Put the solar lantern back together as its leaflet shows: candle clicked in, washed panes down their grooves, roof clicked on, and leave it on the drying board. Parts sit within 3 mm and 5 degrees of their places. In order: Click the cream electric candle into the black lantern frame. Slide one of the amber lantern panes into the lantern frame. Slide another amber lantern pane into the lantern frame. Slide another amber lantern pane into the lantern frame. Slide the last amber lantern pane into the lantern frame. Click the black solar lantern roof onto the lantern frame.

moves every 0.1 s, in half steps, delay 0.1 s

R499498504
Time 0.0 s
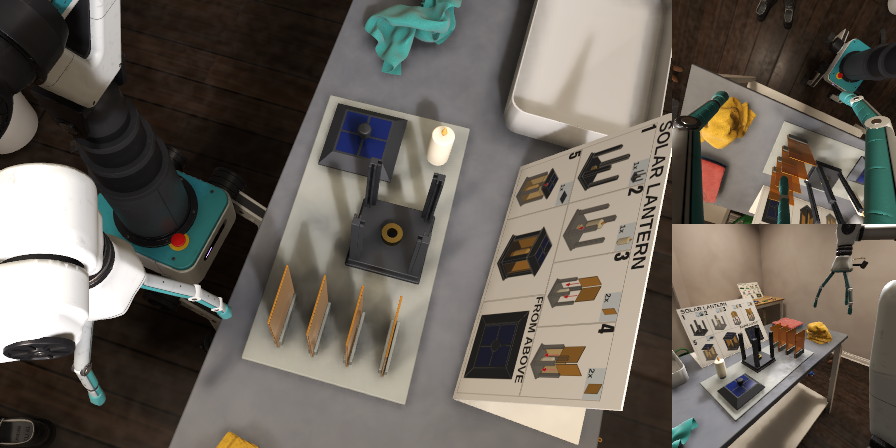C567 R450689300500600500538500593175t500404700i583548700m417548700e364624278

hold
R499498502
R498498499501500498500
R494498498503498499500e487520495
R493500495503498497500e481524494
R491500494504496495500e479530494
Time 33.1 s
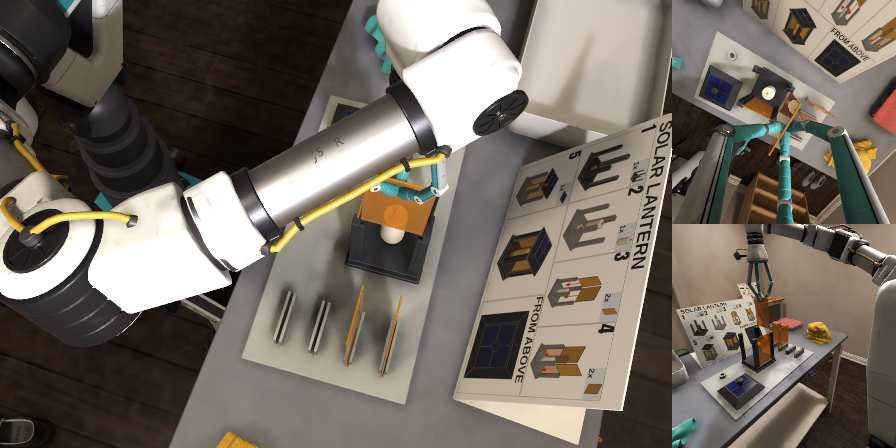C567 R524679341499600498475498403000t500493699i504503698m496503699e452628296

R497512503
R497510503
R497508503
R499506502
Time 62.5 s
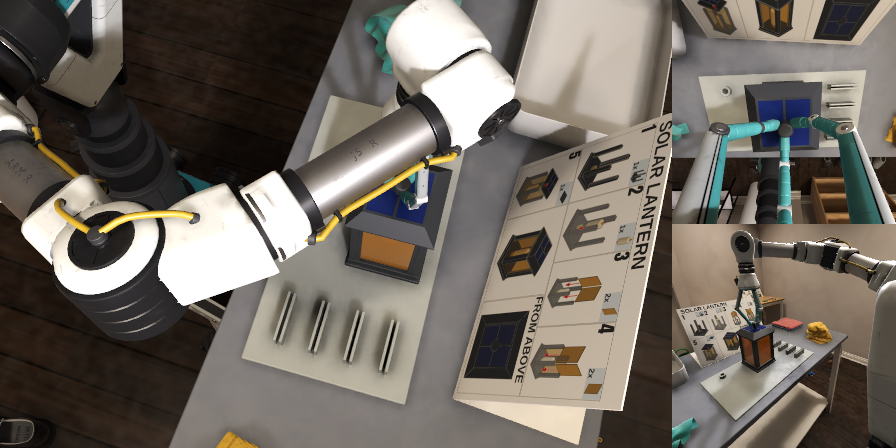C567 R527703354499600499428498431016t500487698i514508698m488508698e460637299

R499526502
Rt500534484i457476476m541475476
R499522502
R499510502
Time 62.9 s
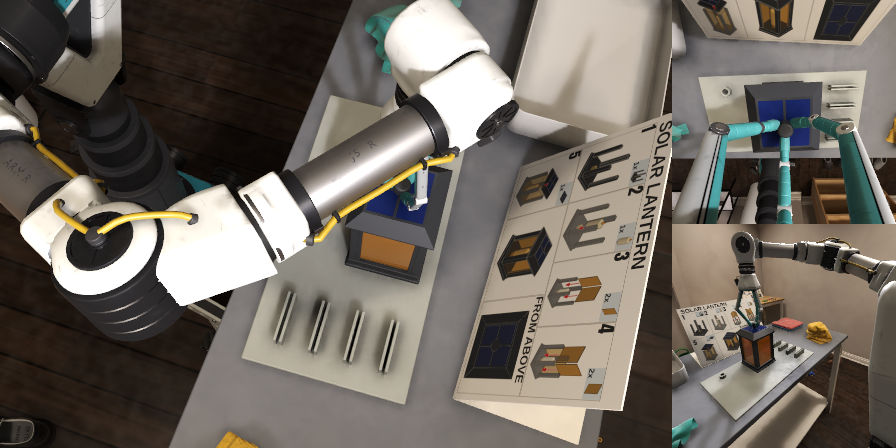C567 R527703354499600499428499431016t500487697i514508698m489508698e460637299

R499498502e497492501
R497492501499500502500e496488500
R497490503e497492501
R497490503
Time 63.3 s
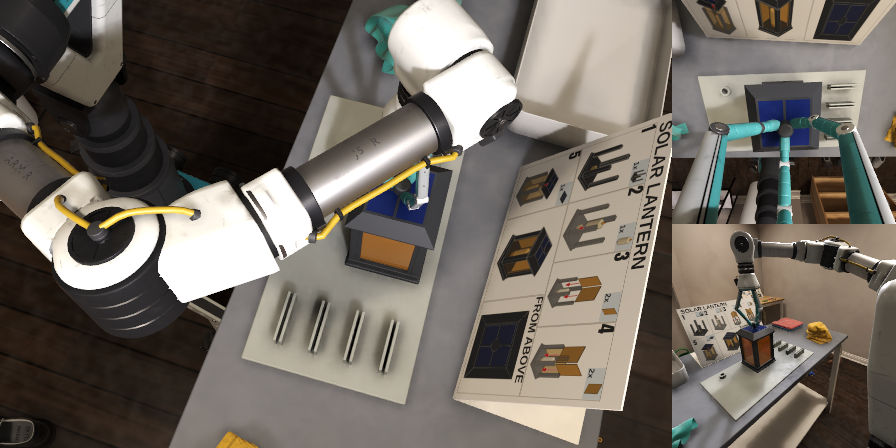C567 R528703354498600498428498431016t500487697i514508698m488508698e460636300

hold
hold
hold
R497494503t500526490i467481484m533481483
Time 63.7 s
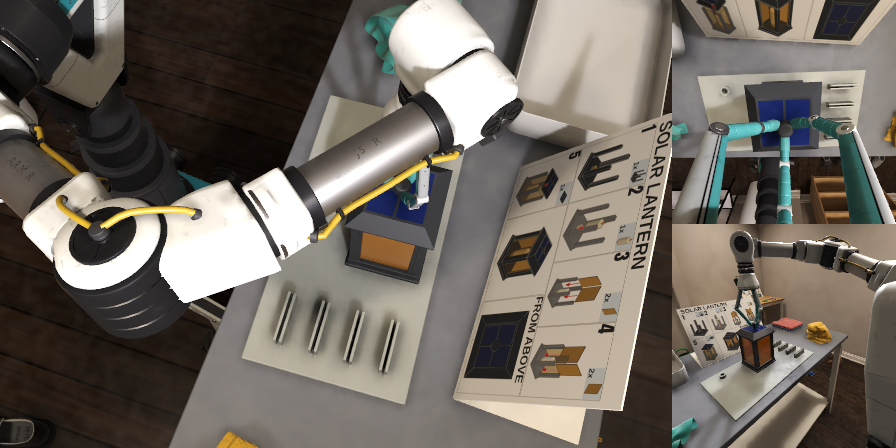C567 R527703354498600498428497431016t500487697i514508698m488508698e460636300

R497496503t500509497i488493496m512493496
Rt500499500i501500500m499500500
R499494502i501501500m499501500
R499484502t500499500i501501500m499501500
R499466502t500499499i501501499m499501499
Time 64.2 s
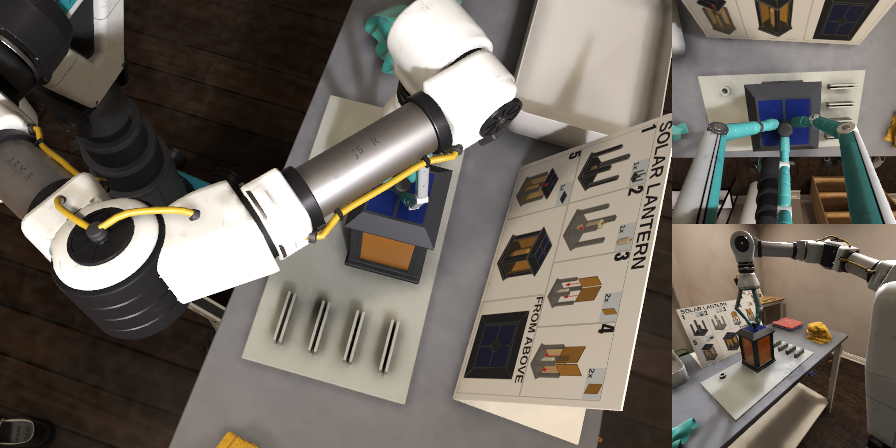C567 R527702354498600498428498431020t500485698i516509699m487508699e459636299

R496436500t500494500i504503500m494503500
R488408497t500486501i510506500m488506500
R476396490t500482502i514508501m484508501
R463396481t500481501i516509500m483509500
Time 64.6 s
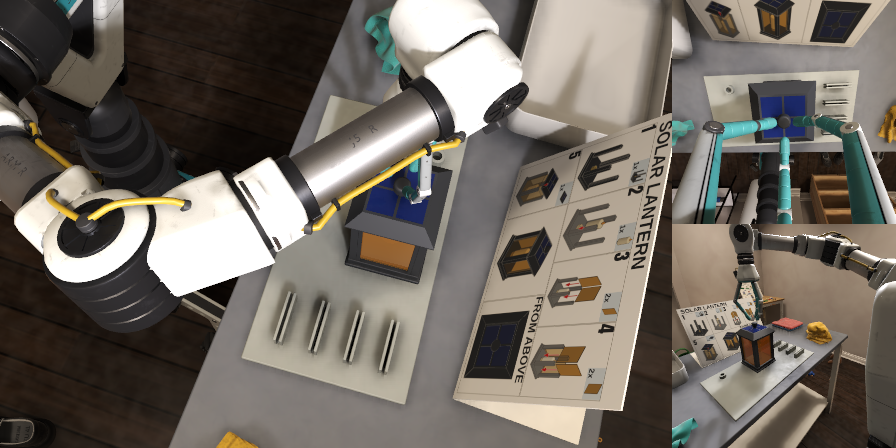C567 R527693354498600499428498431033t500478698i520512699m481512699e458632300

R458412477t500482500i516509500m484509500
R461430480t500484500i515508500m485508500
R471450486t500489500i509505500
R481468493m495503500
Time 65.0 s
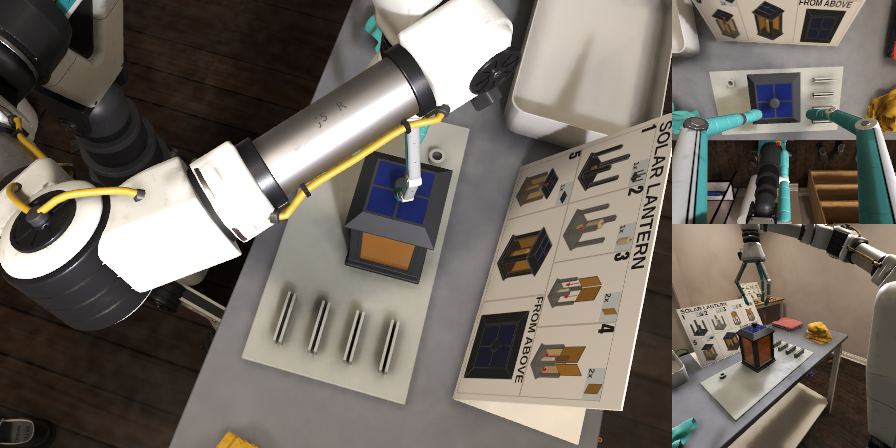C567 R521678350499600499428498431079t500454699i540523699m460523699e453626298

R491482496i501501500
hold
hold
R499498504
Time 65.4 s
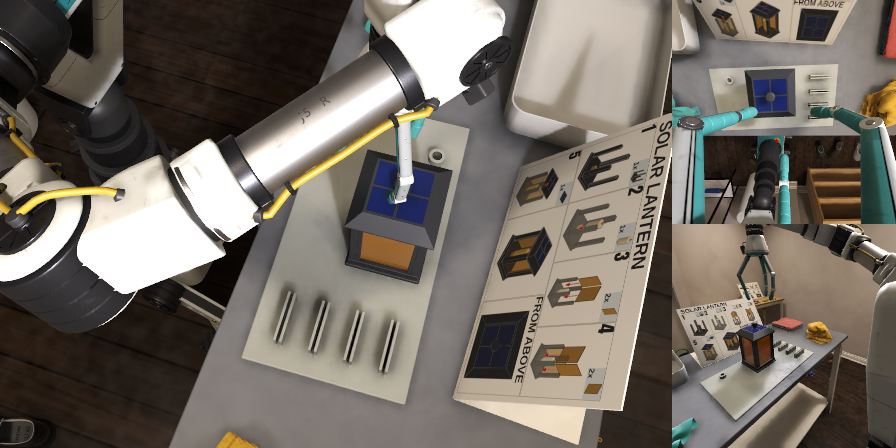C567 R518674348498600498428498431089t500449699i544525699m456526699e451624298

hold
hold
hold
hold
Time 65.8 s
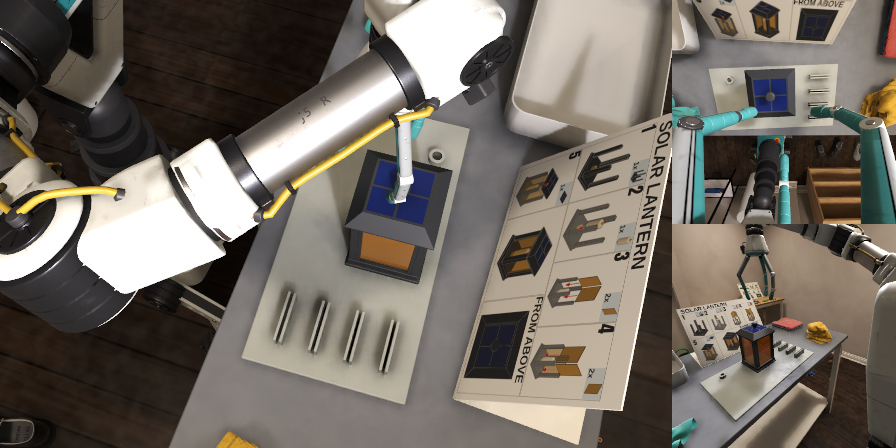C567 R518674348498600498428498431090t500449699i544525699m456526699e451624298

hold
hold
hold
hold
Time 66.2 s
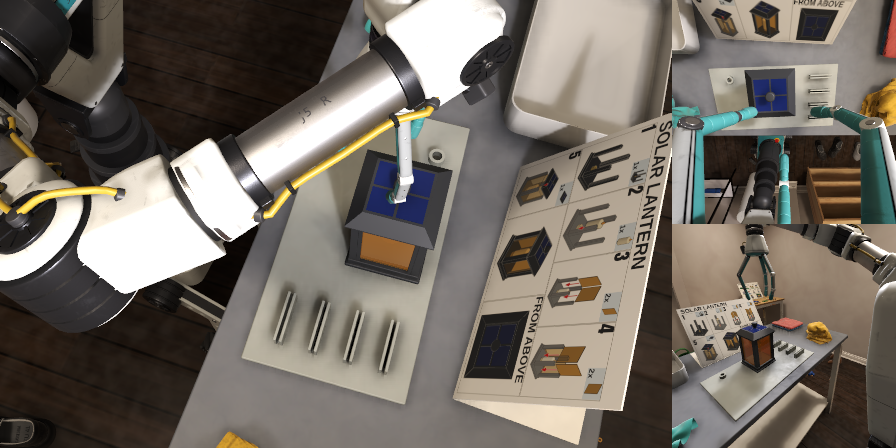C567 R518674348498600498428498431090t500449699i544525699m456526699e451624298

done
